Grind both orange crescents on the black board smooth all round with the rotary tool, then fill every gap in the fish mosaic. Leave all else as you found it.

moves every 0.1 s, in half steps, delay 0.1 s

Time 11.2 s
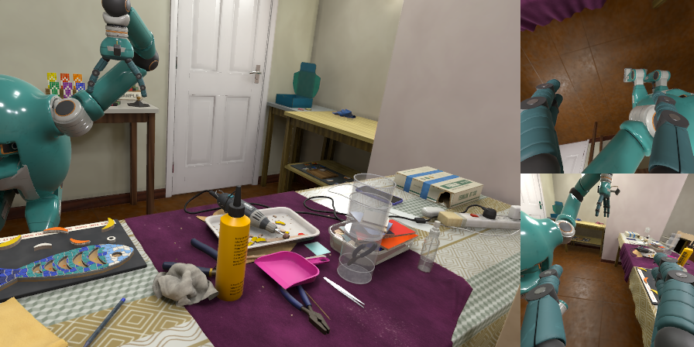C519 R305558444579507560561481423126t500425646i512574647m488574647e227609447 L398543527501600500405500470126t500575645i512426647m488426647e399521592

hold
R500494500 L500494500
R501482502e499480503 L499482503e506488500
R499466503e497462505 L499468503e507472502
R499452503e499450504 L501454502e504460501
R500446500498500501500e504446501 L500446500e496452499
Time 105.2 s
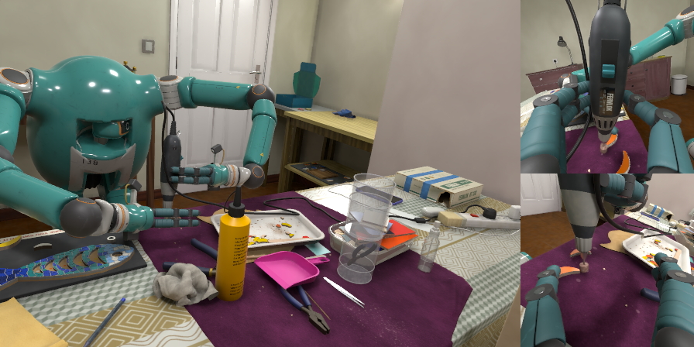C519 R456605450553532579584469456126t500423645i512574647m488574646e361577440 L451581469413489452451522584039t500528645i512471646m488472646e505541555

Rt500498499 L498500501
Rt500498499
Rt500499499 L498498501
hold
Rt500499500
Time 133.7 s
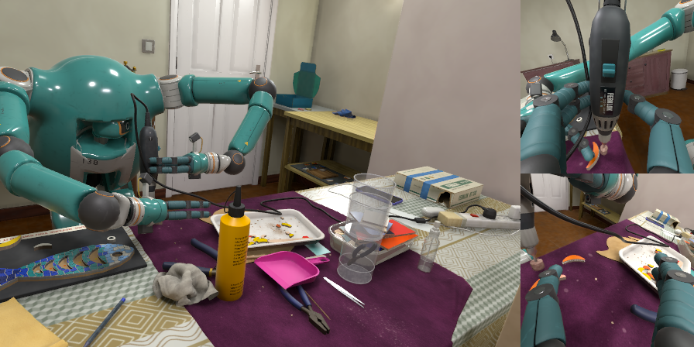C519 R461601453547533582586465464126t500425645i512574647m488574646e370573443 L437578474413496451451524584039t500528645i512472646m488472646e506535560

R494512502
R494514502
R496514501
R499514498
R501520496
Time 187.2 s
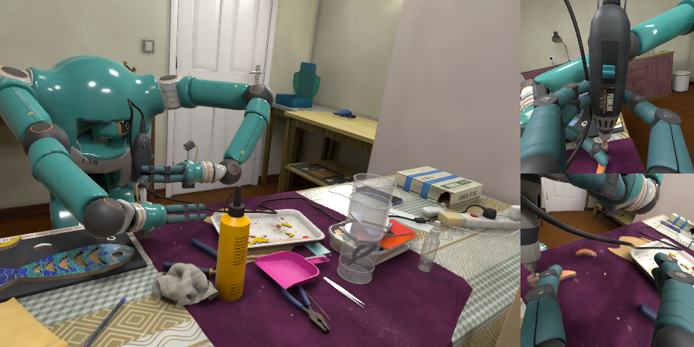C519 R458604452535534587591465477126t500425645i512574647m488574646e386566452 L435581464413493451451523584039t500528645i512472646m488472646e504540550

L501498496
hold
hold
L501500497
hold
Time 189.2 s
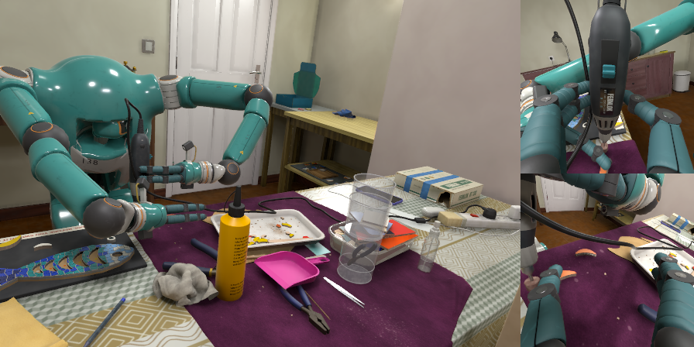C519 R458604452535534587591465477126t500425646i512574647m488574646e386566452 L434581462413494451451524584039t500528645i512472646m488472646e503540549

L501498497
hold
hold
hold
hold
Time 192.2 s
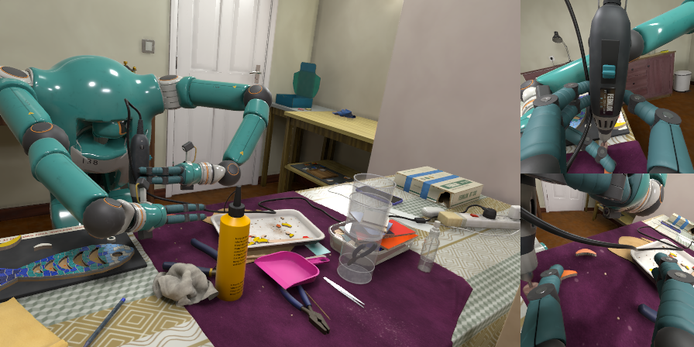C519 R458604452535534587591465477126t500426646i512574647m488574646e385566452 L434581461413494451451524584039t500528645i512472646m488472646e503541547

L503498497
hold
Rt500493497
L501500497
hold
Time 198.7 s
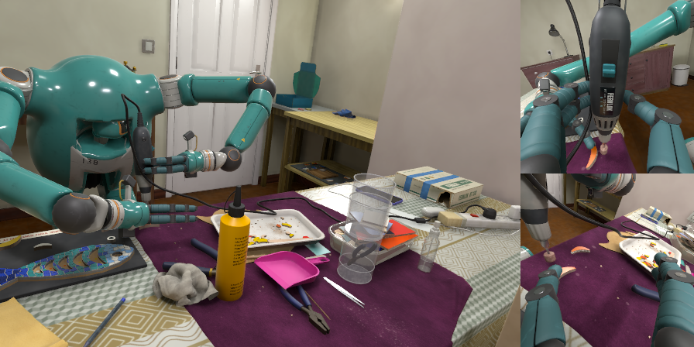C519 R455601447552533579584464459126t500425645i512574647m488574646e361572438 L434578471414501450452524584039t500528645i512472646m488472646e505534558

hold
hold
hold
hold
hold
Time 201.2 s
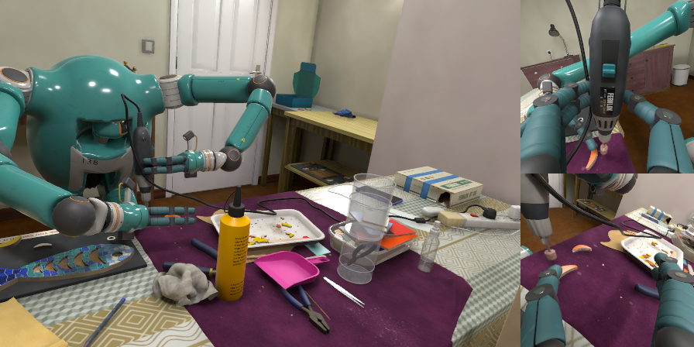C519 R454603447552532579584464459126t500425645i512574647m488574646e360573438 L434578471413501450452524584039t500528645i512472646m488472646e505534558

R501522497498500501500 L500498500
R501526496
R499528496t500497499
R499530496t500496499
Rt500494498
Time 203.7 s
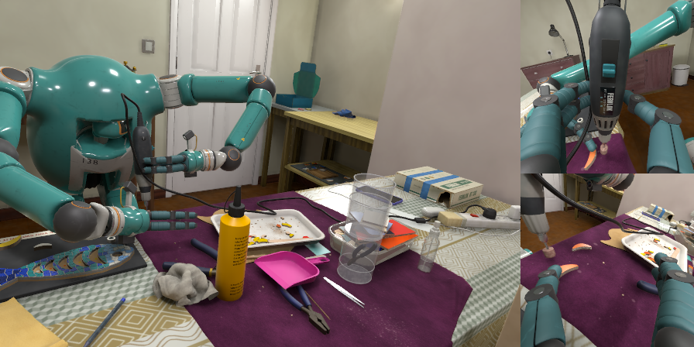C519 R455604447551532580585468458126t500424645i512574647m488574646e363573440 L434578471413501450452524584039t500528645i512472646m488472646e505533558

hold
hold
Rt500496498
hold
hold
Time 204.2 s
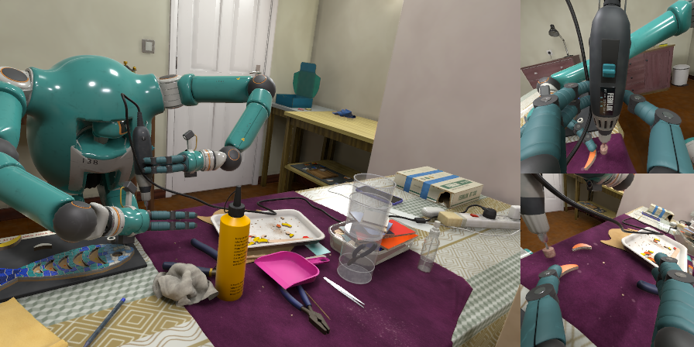C519 R455604446551532580585468458126t500424645i512574647m488574646e363573440 L434578471413501450452524584039t500528645i512472646m488472646e505533558

hold
hold
hold
L506504498
L509508497
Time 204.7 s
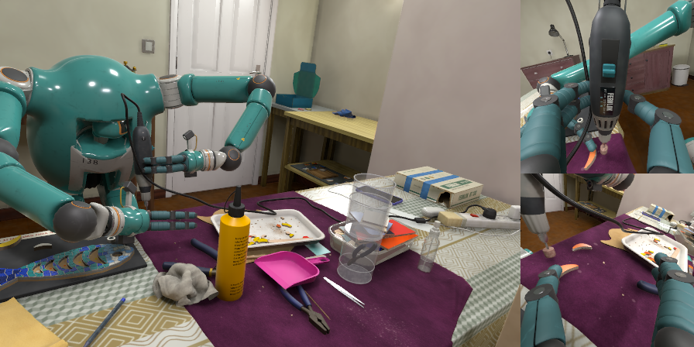C519 R455604447551532580585468458126t500425645i512574647m488574646e363573440 L434578471413501450452524584039t500528645i512472646m488472646e505533558

L513512496
L515512493
Rt500496499 L510508492
L503502491
L497500492
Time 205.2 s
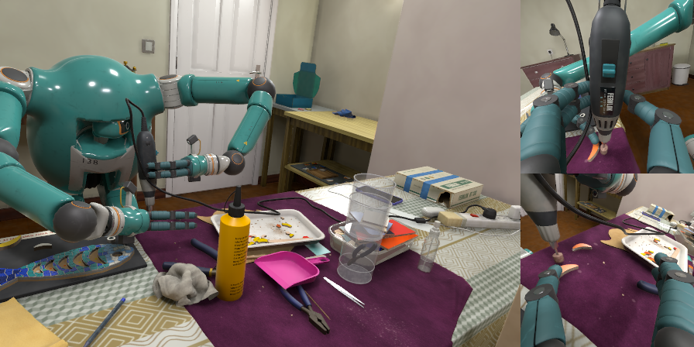C519 R455604447551532580585468458126t500425645i512574647m488574646e363573440 L437581470414501450451524584039t500528645i512472646m488472646e505535557

Rt500496498 L497500492
L500500494
L500498494
L500498494
hold
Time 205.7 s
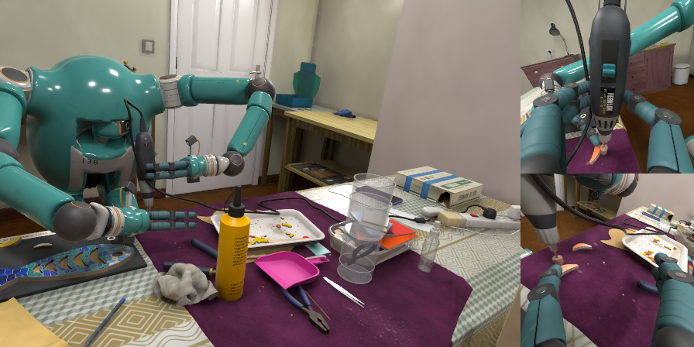C519 R455604446551532580585468458126t500425646i512574647m488574646e363573440 L436581469413501450452524584039t500528645i512472646m488472646e505535555

hold
hold
hold
hold
hold
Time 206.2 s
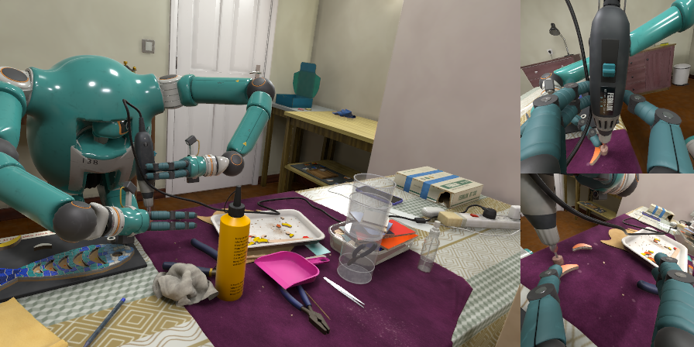C519 R455604446551532580585468458126t500425646i512574647m488574646e363573440 L436581468414501450452524584039t500528645i512472646m488472646e505535555

hold
Rt500496497 L499500498
hold
L499500496
hold
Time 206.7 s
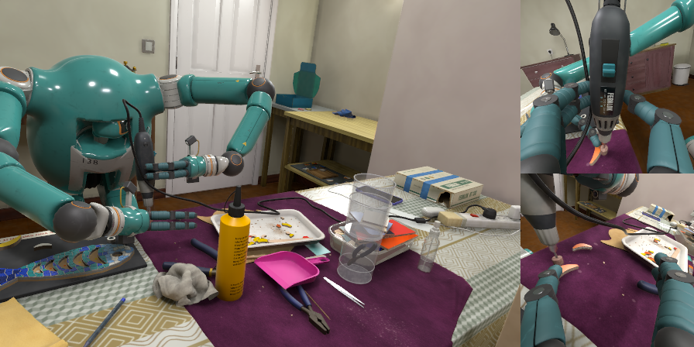C519 R455605447551532580585468458126t500425645i512574647m488574646e363573440 L436581468414501450451524584039t500528645i512472646m488472646e505535555

Rt500496499 L499500498
L499498498
L499498498
hold
L499500498
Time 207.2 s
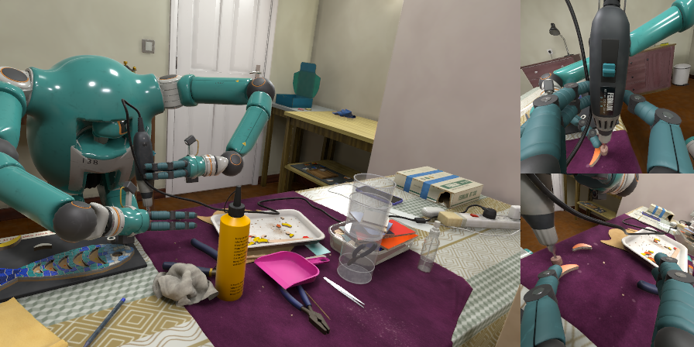C519 R455605447551532580585468458126t500425645i512574647m488574646e363573440 L436581468414501450451524584039t500528645i512472646m488472646e505535555

L499500496
hold
L499500498
Rt500496499 L499500498
hold
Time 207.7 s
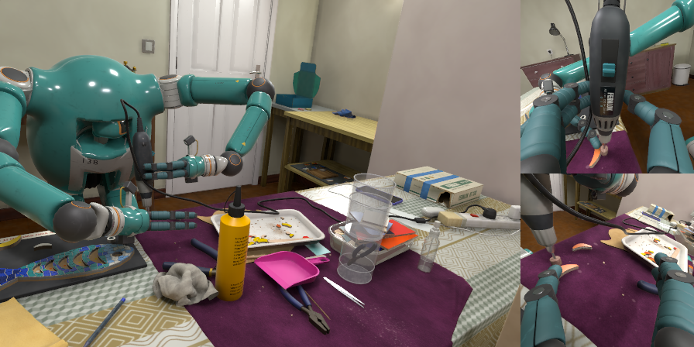C519 R455605447551532580585468458126t500425645i512574647m488574646e363573440 L435581468414501450452524584039t500528645i512472646m488472646e505536555

L499498496
hold
hold
L499500498
hold
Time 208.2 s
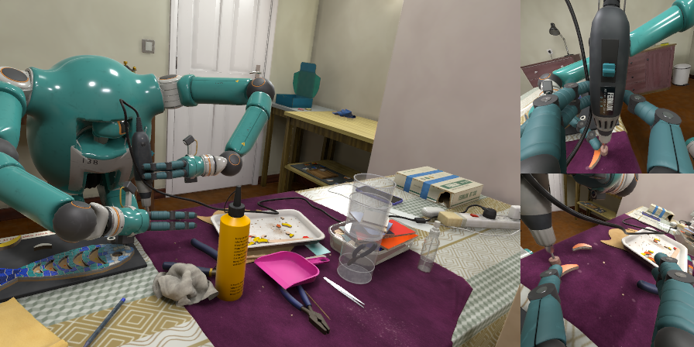C519 R455604446551532580585468458126t500425646i512574647m488574646e363573440 L435581468414501450451524584039t500528645i512472646m488472646e505536554

L499500496
hold
Rt500496498
hold
L500500500
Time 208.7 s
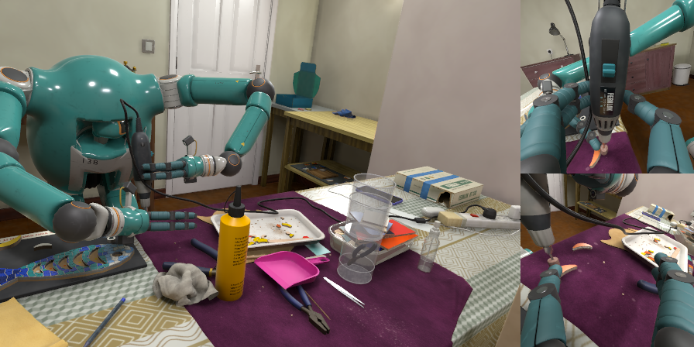C519 R455605446551532580585468458126t500425646i512574647m488574646e363573440 L435581467414501450451524584039t500528645i512472646m488472646e505536554

Rt500497498 L500500506
L500498513
L501498515
L500500513
L501500508
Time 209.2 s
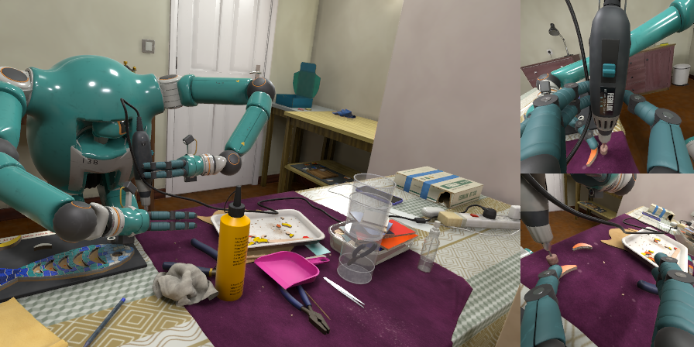C519 R455605446551532580585468458126t500425645i512574647m488574646e363573440 L435581470414501450451524584039t500528645i512472646m488472646e505535556

hold
hold
hold
hold
hold
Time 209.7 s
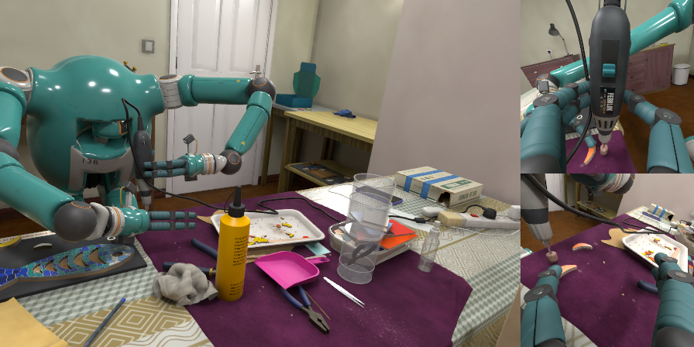C519 R455605446551532580585468458126t500425645i512574647m488574646e363573440 L435581471414501450451524584039t500528645i512472646m488472646e505535557

L501500497
hold
hold
Rt500497499 L501500497
hold
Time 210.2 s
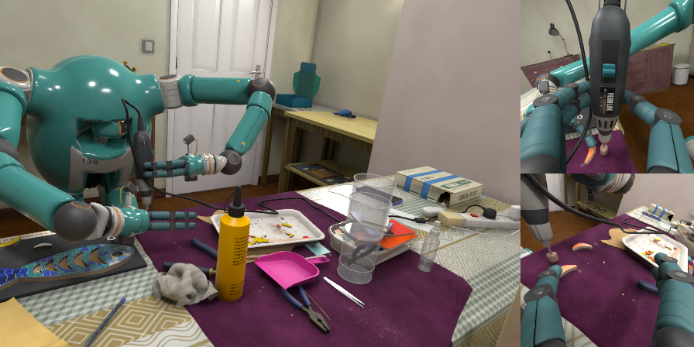C519 R455605446551532580585468458126t500425645i512574647m488574646e363573440 L435581471414501450452524584039t500528645i512472646m488472646e505535557

hold
hold
hold
hold
hold
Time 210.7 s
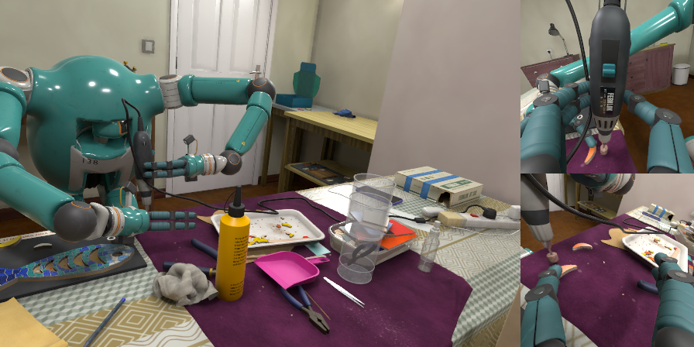C519 R455605446551532580585468458126t500425645i512574647m488574646e363573440 L435581471414501450452524584039t500528645i512472646m488472646e505536557

hold
hold
hold
hold
hold
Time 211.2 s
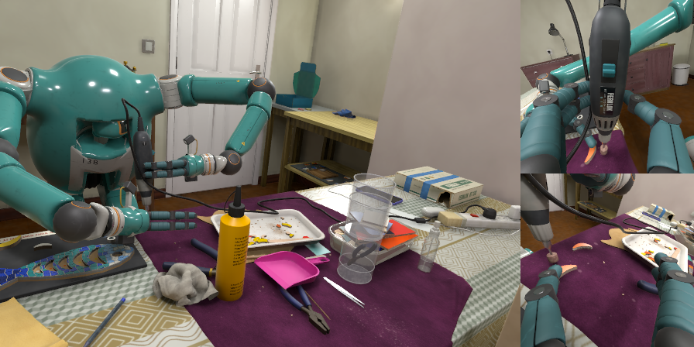C519 R455605446551532580585468458126t500425645i512574647m488574646e363573440 L435581471414501450452524584039t500528645i512472646m488472646e505536557

hold
hold
hold
hold
hold
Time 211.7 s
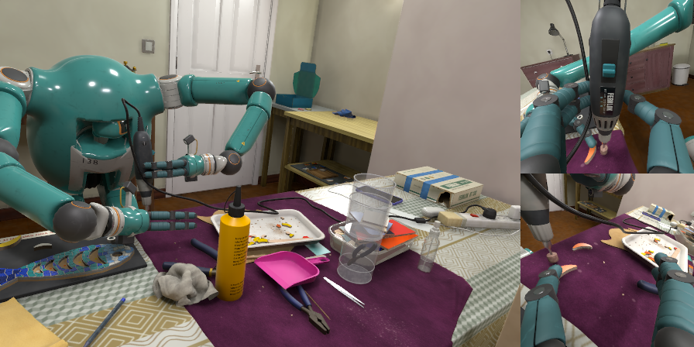C519 R455605446551532580585468458126t500425645i512574647m488574646e363573440 L435581471414501450452524584039t500528645i512472646m488472646e505536557

hold
hold
hold
hold
Rt500498499
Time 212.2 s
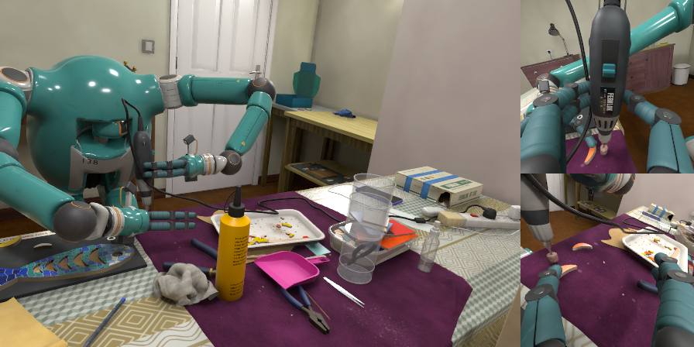C519 R455605446551532580585468458126t500425645i512574647m488574646e363573440 L435581471414501450452524584039t500528645i512472646m488472646e505536557

hold
hold
hold
hold
hold
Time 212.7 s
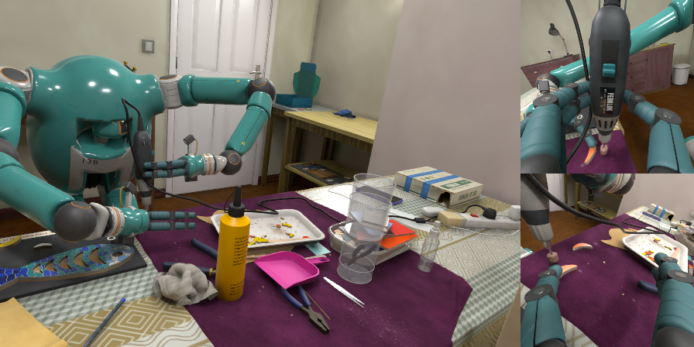C519 R455605446551532580585468458126t500425645i512574647m488574646e363573440 L435581471414501450452524584039t500528645i512472646m488472646e505536557

hold
hold
Rt500498500
hold
hold
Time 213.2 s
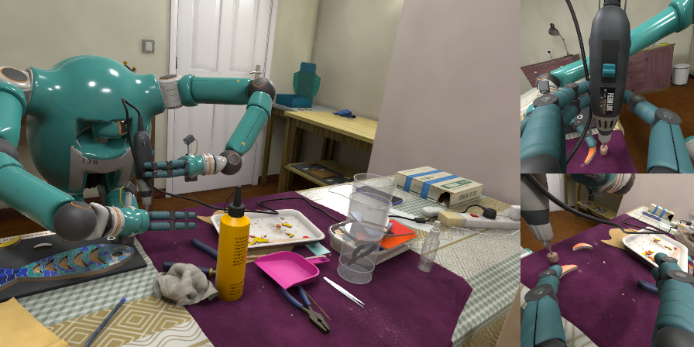C519 R455605446551532580585468458126t500425645i512574647m488574646e363573440 L435581471414501450452524584039t500528645i512472646m488472646e505536557

hold
hold
hold
hold
hold
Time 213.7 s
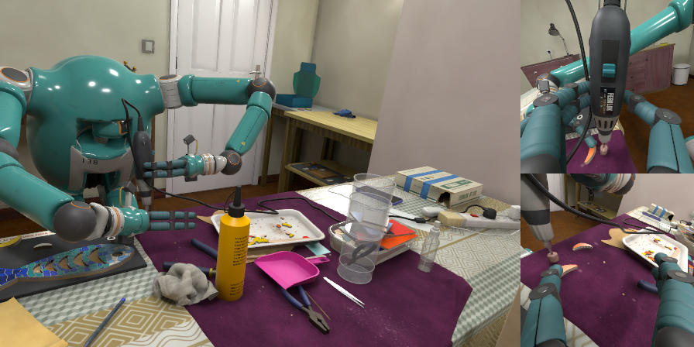C519 R455605446551532580585468458126t500425646i512574647m488574646e363573440 L435581471414501450452524584039t500528645i512472646m488472646e505536557

Rt500497498
hold
hold
hold
R500522500e494524506
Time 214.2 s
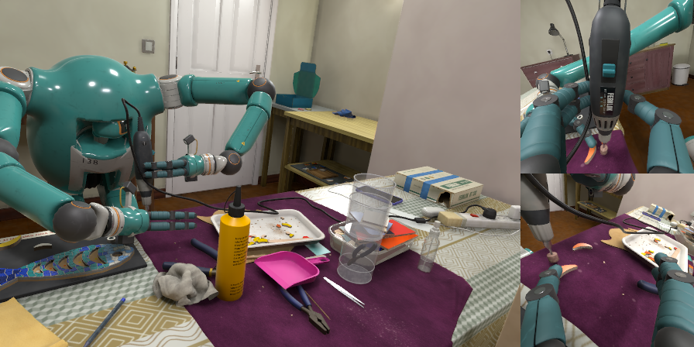C519 R455605446551532580585468458126t500425645i512574647m488574646e363573440 L435581471414501450452524584039t500528645i512472646m488472646e505536557

Re496534512
Re496536514
Re499536515
Re499536517
Re501536516
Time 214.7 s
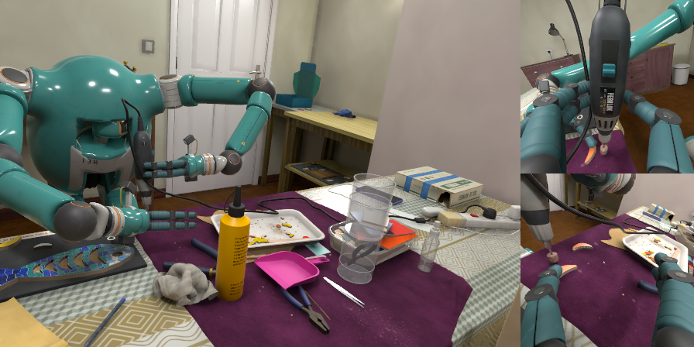C519 R455605446551532580585468459126t500425645i512574647m488574646e365578442 L435581471414501450452524584039t500528645i512472646m488472646e505535557

Re502534518
Re504532520
R500522500e504530520 L500498500
R500518500e500524513 L499492503
R501512502 L496482506
